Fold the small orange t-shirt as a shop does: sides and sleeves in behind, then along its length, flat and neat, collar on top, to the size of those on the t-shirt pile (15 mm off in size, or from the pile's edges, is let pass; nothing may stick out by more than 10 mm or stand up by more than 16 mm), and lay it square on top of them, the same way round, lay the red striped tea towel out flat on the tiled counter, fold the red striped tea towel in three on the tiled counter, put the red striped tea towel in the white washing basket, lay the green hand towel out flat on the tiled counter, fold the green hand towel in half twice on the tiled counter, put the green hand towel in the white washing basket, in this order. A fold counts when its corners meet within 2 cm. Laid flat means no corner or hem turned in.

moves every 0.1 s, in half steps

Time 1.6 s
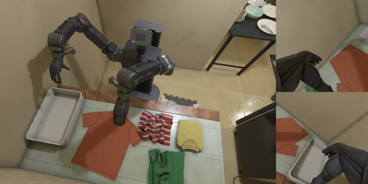C562 R395686372500600500469500405081t513490603i518589604m503590605r489590602l476588586e408669464 L481673311500600500531500595080t513510603i518411604m503410605r489410602l476412586e537664379

R504498502 L504500502
R504494502 L504494502e498498499
R504480502e499482497 L504482502e498484499
R502462501e499464497 L504464502e496468498
R502444501e502450496 L503446503e493458497
R504434502e502444494 L503432503e479452504
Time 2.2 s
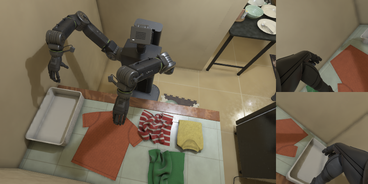C562 R395680372500600500469500405081t513490603i518589604m503590605r489590602l476588586e409664464 L481668311500600500531500595080t513510603i518411604m503410605r489410602l476412586e537660379

R504436502e502444496 L504436502e484450502
R504440502e502444496 L504440502e488448502
R503444503e501446498 L502446501e496448498
R504450502e497448501 L504450502e508448492
R504462502e497454503 L504462502e516448494
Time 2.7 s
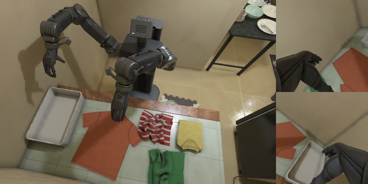C562 R395668372500600500469500405081t513490603i518589604m503590605r489590602l476588586e409652464 L481656311500600500531500595080t513510603i518411604m503410605r489410602l476412586e535649379

Le515468496
L504492502
hold
hold
hold
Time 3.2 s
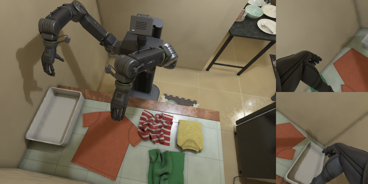C562 R395666372500600500469500405081t513490603i518589604m503590605r489590602l476588586e409649464 L481653311500600500531500595080t513510603i518411604m503410605r489410602l476412586e537644379

hold
hold
B506498509
B517494525
B529490541
B536489550
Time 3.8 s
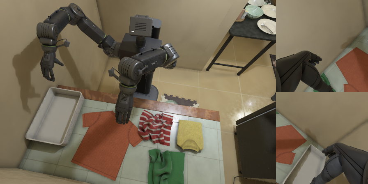C562 R397665360500600499476500403081t513490603i518589604m503590605r489590602l476588586e404649451 L487652305500600499524501597080t513510603i518411604m503410605r489410602l476412586e538645375

B534490548
B525492536
B512496518
hold
hold
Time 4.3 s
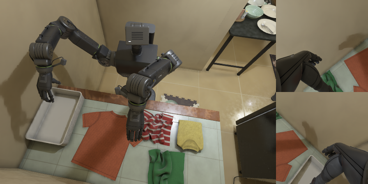C562 R401665337500600500487500401081t513490603i518589604m503590605r489590602l476588586e398649431 L496653292500600500513500599080t513510603i518411604m503410605r489410602l476412586e540644370

hold
hold
hold
hold
hold
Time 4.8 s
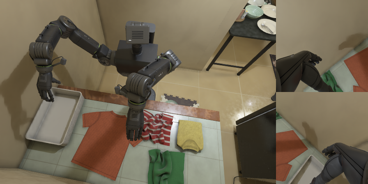C562 R401666337500600500487500401081t513490603i518589604m503590605r489590602l476588586e398649430 L496654291500600500513500599080t513510603i518411604m503410605r489410602l476412586e540644369

hold
hold
hold
hold
B500500509
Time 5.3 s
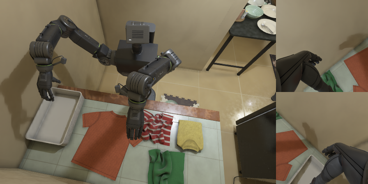C562 R401666337500600500486500401081t513490603i518589604m503590605r489590602l476588586e398649430 L496653292500600500514500599080t513510603i518411604m503410605r489410602l476412586e540644369

B500500525
B500500542
B500500555
B500500562
B500500562
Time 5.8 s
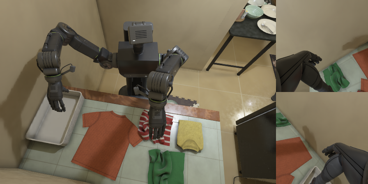C562 R419666322500600500503500400081t513490603i518589604m503590605r489590602l476588586e401648413 L520653293500600500497500600080t513510603i518411604m503410605r489410602l476412586e550644376

B500500555
B500500543
B500500526
hold
hold
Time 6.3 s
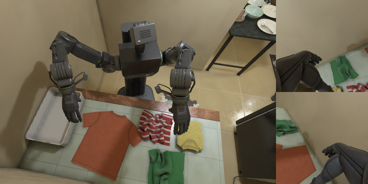C562 R435665312500600500516500401081t513490603i518589604m503590605r489590602l476588586e405649400 L539653297500600500484500599080t513510603i518411604m503410605r489410602l476412586e558644383

hold
hold
hold
hold
R499498502
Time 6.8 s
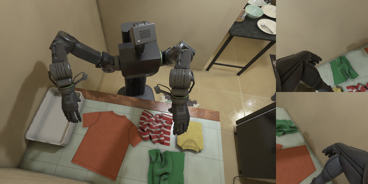C562 R435666312500600500516500401081t513490603i518589604m503590605r489590602l476588586e405649400 L538653296500600500484500599080t513510603i518411604m503410605r489410602l476412586e558644382

R490496502496498498500
R480492500490496498500
R465486500485494496500
R451482498478494495500
R434480496472492494500
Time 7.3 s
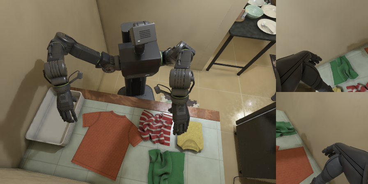C562 R430664311502600494518494402081t513490603i518589604m503590605r489590602l476588586e400652402 L538653296500600500484500599080t513510603i518411604m503410605r489410602l476412586e558644382

R423482493466490494500
R411484490459488493500e431586508
R403488487455488494500e429602502
R398496480450490494500
R395510475449492491500
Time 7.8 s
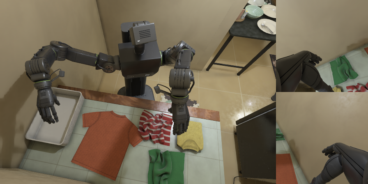C562 R410661307509593464525463411081t513490603i518589604m503590605r489590602l476588586e386671404 L538653296500600500484500599080t513510603i518411604m503410605r489410602l476412586e558644382

R398536463452494486500
R413574443465496476500e463654454
R448616423486496468500e482642440
R494642413508494462500e501616433 Le495504496
R539652410524490460500e510594426
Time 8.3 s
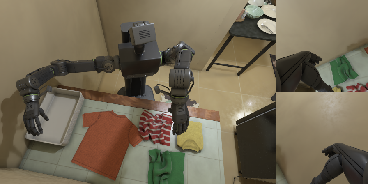C562 R394674296525580446520441422081t513490603i518589604m503590605r489590602l476588586e379701394 L538653296500600500484500599080t513510603i518411604m503410605r489410602l476412586e558645382

R581646413532484461500e521570420
R614638416536480466500e531552413 Le499500497
R638622422537478475500e538532407
R657604428536476483500e547518400
R668586437534476493500e553500401
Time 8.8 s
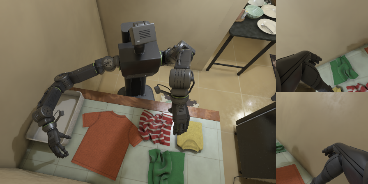C562 R418706277552581473519459411081t513490603i518589604m503590605r489590602l476588586e385712376 L538653296500600500484500599080t513510603i518411604m503410605r489410602l476412586e558644383

R672570450532476501500e558482405
R667554461528478510500e563464409 Le499502497
R653540472525482517500e566450417 Le498506495
R633528479521486527500e567436429
R609518484517490531500e565428441 Le494506493
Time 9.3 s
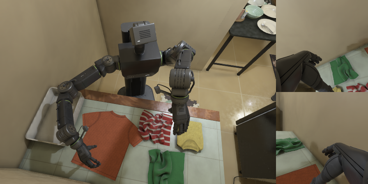C562 R452719268548588500535480408081t513490603i518589604m503590605r489590602l476588586e398704358 L538653296500600500484500599080t513510603i518411604m503410605r489410602l476412586e558644383

R584508488511496535500e562422452
R559500488508500536500e558420466
R537492490504504537500e554420475
R518484488501508538500e552420485
R500476489498510536500e547424492
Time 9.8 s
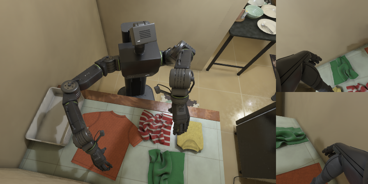C562 R464720265524597506538496408081t513490603i518589604m503590605r489590602l476588586e410688351 L538653296500600500484500599080t513510603i518411604m503410605r489410602l476412586e558644383

R489470489495512533500e542430498
R482468490494512528500e536438502
R479468493493512525500e531448504
R478470495495510522500e526458505
R482474497496508515500e520468504
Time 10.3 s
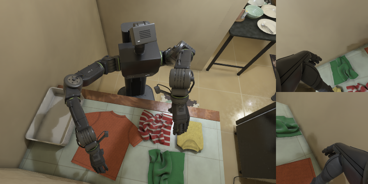C562 R459714263505600501531500405081t513490603i518589604m503590605r489590602l476588586e417675352 L538653296500600500484500599080t513510603i518411604m503410605r489410602l476412586e558644383

R487482499498506510500
R494488499498504506500
R499494502
R501496503499500502500
hold
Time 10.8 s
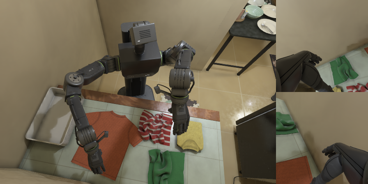C562 R457712262500600500528500404081t513490603i518589604m503590605r489590602l476588586e418672352 L538653296500600500484500599080t513510603i518411604m503410605r489410602l476412586e558644383

hold
hold
hold
R503498503
R504498506
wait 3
L501502503500502500500m500501500r500501500
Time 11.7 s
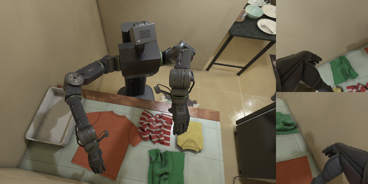C562 R457711262500600500528500404081t513490603i518589604m503590605r489590602l476588586e418672352 L538653296500600500484500599080t513510603i518411604m503410605r489410602l476412586e558644383

R504504500500498500500t500506501i500494501m500494500r500494500l500496502 L499512502500508500500t500494501i500506501m500506500r500506500l500504502
R505510498500496500500t500511501i500489501m500488500r500488500l500491504 L497524501500516500500t500489501i500511501m500512500r500512500l500509504e529506497
R505516493500494500500t500512501i500487501m500488500r500488500 L496534500500524500500t500488501i500513501m500512500r500512500e544508495
R506520492500494500500t500512500i500489500m500488500r500488500l500495502e502526486 L494538499499528502500t500488500i500511500m500512500r500512500l500505502e550512491
R506522492500492500500t500512500i500489500m500488500r500488500l501493502 L492544499499532502500t500488500i500511500m500512500r500512500l501507502e553516488
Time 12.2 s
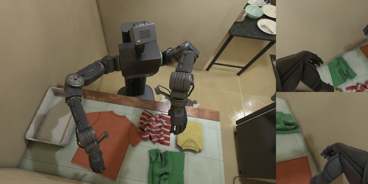C562 R458714261500600501531500405059t513503605i518574606m503576605r490576602l476579590e419674351 L537658296501600500496500600059t513497605i518426606m503425605r490425602l476421590e564644383

R506522492498492499500t500512500i500490500m500488500r500488500l501488502 L488546497499534502500t500489500i500510500m500512500r500512500l501512502e553520483
R506524492498492499500t500512500i500489500m500488500r500488500l500485501 L486550498500536500500i500507500l500509501
R507526490500492500500t500505500i500498500m500499500r500495500l500492500 L486554498500538500500t500489498i500505499m500503499r500505500l500508500
R507526490500492500500t501519496i500490498m500495499r500496500l500495500 L483558499499538502500t500501500i500503500m500502500r500502500l500502500
R507528490500490500500t500501500i500497500m500497500 L481562498499540502500t500497500i500503500m500503500r500503500l500504500
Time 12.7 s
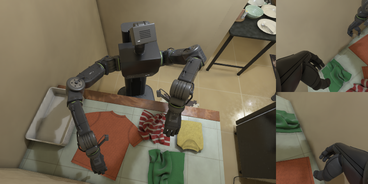C562 R459720259500600501537500407030t513520604i518562605m503563605r490562602l477564591e419678348 L534669295501600500522500597034t513483604i518437605m503436605r490437602l477434591e574648380

R507528490497490501500t500506498i500494499m500496499 L481564498499542502500t501487498i500508499m500504500r500502500
R507530490500490500500t499494501i500501500m500499500l500499500 L478566499500542500500t500499500i500502500m500501500
R507528488500490500500 L476568501500544500500t500493499i500504500m500503500
R507528488500490500500t500496501 L474572500502544501500t499505501i500497500m500500501e520542469
R507530490498490499500 L474574500501546503500i500498500e516544468
